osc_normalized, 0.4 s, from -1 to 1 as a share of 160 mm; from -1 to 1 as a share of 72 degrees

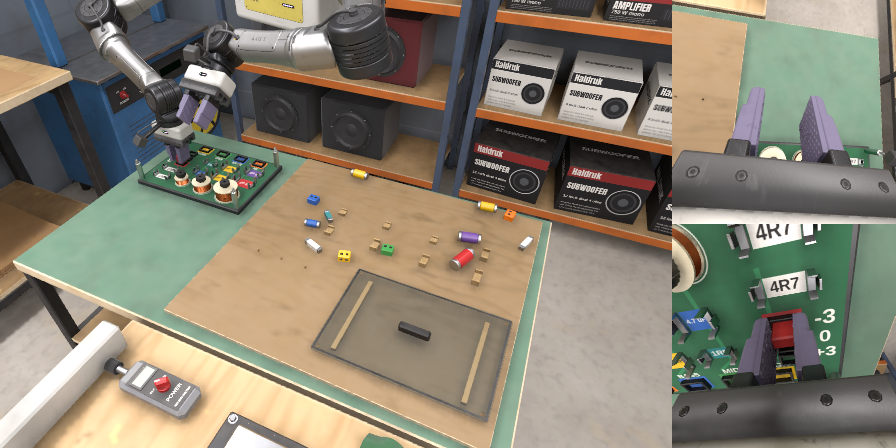R 415 -85 42, 0 0 -100, 21 -98 0, 19. L 509 156 274, 78 11 -62, 15 -99 1, 35. Base. Camera 1029 918 744, -60 -46 -66, -60 80 0

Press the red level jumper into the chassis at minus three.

[0.012, 0.018, 0.197, 0.000, 0.000, -0.007, 1.00, 0.071, 0.126, 0.047, -0.085, 0.202, 0.292, 0.26, 0.000, 0.000, 0.000]
